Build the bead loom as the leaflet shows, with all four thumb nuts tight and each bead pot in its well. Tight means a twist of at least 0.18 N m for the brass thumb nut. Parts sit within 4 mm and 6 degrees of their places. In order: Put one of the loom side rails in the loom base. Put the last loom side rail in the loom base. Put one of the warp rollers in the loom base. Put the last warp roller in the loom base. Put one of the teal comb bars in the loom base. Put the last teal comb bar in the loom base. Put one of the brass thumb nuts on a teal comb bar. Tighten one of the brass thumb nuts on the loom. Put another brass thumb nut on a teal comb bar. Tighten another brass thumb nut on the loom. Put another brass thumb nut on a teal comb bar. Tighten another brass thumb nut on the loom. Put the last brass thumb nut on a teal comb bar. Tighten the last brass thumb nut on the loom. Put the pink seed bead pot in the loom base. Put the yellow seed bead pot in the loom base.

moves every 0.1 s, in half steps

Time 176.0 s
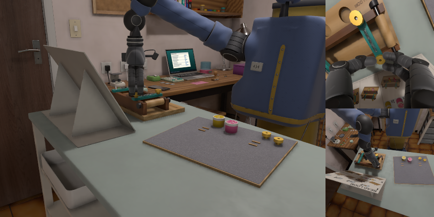C517 R472558489500600500501500400013t500481658i515516660m485517660e473454596

R504498497500590500500
R504498497498592500500e490518501
R504498497498588500500t500505498i500496498m500495498e494512503
R502498498500564500500t500501500i500499500m500499500e504494499
R502498498500538500500t500499500i500501500m500501500e510482497
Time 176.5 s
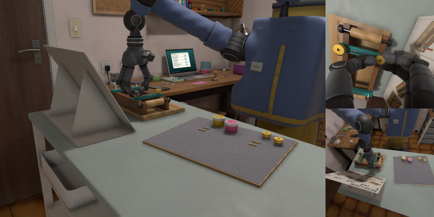C517 R473558489500600500434500425013t500481658i515516660m485517660e473454596

R502498498500518502500t500497500i500503500m500503500
R502498500t500497500i500504500m500504500
Rm500503500
Ri500503500
R504496499500494500500
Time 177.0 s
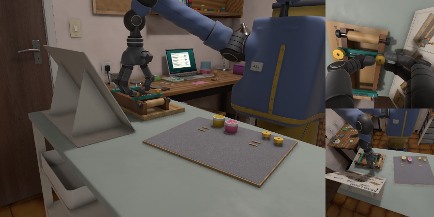C517 R472558489500600500425500434019t500478658i515519660m485521660e474452596

R504494499500480500500e512478498
R502492500500462500500e522462497
R502492500500434500500e520468497
R502496502500414500500e512480498
R500498502500406500500
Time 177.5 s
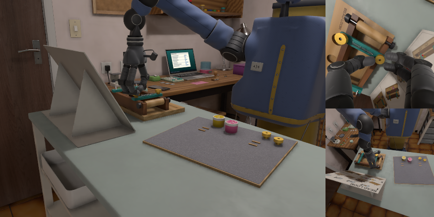C517 R473557489500600500464500407021t500478658i515521660m485521660e479445595

R500496500500404500500e510484497
R502498500500406500500
R502496500500410500500e502498498
R502498500500410500500
R502498500500406500500e509488495
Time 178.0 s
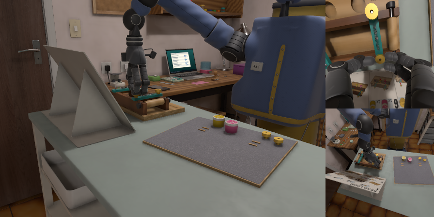C517 R472557489500600500548500412021t500478658i515521660m485521660e481442595

R502496498500404500500
R502494498500404500500e515480492
R502498500500404502500
R502498498500404502500e515480492
R502496498500404500500
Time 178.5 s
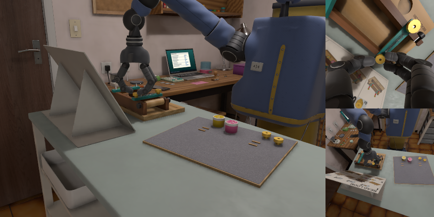C517 R472557488500600500599500484021t500478658i515521660m485521660e485435593

R504496497500402500500e517478492
R504498499500400500500
R504496499500400500500e521476489
R504498497500400500500
R504496497500400500500e521478489
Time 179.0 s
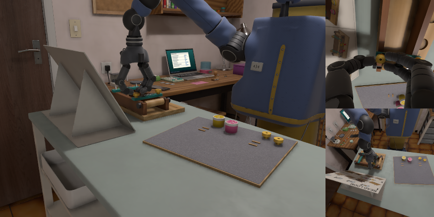C517 R472557488500600500572500570021t500478658i515521660m485521660e491429590

R504498499500400500500
R504496499500400500500e523476489
R504496499498400500500
R504496499500400500500e524476487
R502498502500402500500
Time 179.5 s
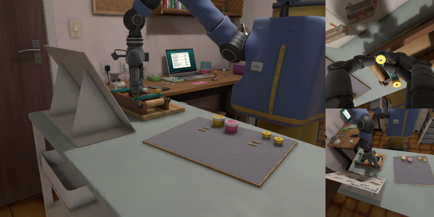C517 R472557488500600500486500599021t500478658i515521660m485521660e498421587

R504496499500402500500
R504498501500404500500e504498497
R504498501500404500500e492506503
R502500502500404500500e490508503
R502498502500406500500e494506501
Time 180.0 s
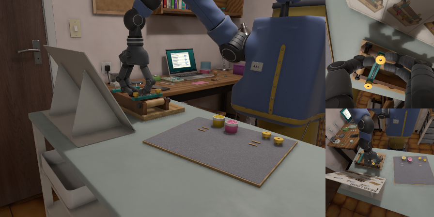C517 R473557488500600500418500557021t500478658i515521660m485521660e501419586

R504500501500426500500e486512504
R504500499500452500500e477520507
R502500500500476500500
R502500500500492500500
hold
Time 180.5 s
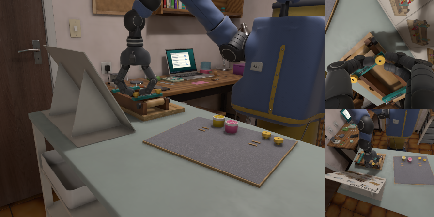C517 R473558488500600500401500511021t500478658i515521660m485521660e498421587

Rt500503500i500498500m500497500
Rt500506500i500495500m500495500
Rm500495500
Rt500499500i500495500m500495500
Ri500495500m500499500
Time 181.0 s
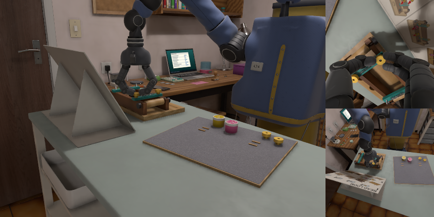C517 R473558488500600500401500511014t500480659i515517660m485518661e498421587

Rt500501499i500499500m500498499
R504498499t500507497i500497498m500495497
Rt500512495i500494496m500492496
Rt500510495
Rt500508496m500492496
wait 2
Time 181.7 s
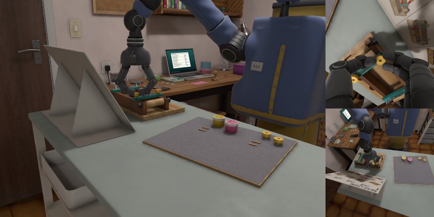C517 R473558488500600500401500511013t500481658i515516660m485518661e498421587

R504498497500542500500e441562524
R504498497500582500500e400610539
R498498500500600500500
R500498498500602500500t500509495i500491495m500490494
R502498498500602500500t500511494m500490494
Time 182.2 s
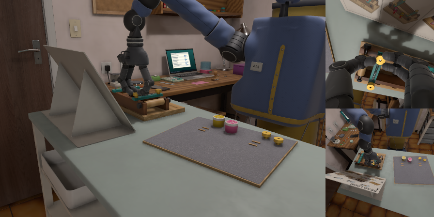C517 R473558488500600500429500571013t500481658i515516660m485517661e484437593

R502498498500600500500i500491495m500489494
R502498500500600500500t500511494
R502498500500600500500e482526502
R502498500500596502500e494510499
R502498500500590502500
